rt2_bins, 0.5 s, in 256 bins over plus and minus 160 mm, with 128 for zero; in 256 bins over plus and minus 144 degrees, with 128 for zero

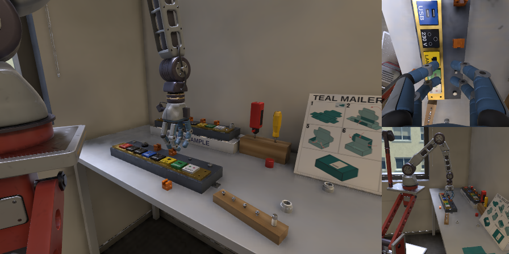R 360 -395 100, 1 -1 -100, 49 -87 1, 21, tips 19 -19 146, 18 18 146, -18 17 146, -18 -18 146. Camera -221 -188 324, 88 -39 -25, -41 -91 -1

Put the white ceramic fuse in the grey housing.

0 24 102 131 128 128 128 210 128 128 128 128 128 128 128 128 128 128 128 128
